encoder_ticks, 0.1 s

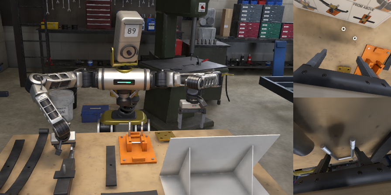R joints 101 47 -128 94 -63 94 29, 327 -295 16, -63 -10 -77, 15 -99 0, 75. L joints 109 60 -96 99 -79 99 -138, 442 310 182, 0 0 -100, 6 -100 0, 94. Torso joints 388. Base. Camera 1590 1 720, -94 8 -33, 7 100 3
3198,2584,586,3121,1335,3114,2381,75,3283,2735,959,3169,1144,3172,477,94,388,0,0,2048

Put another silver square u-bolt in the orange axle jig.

3209,2589,588,3133,1333,3117,2384,65,3283,2736,959,3170,1144,3172,477,94,389,0,0,2048
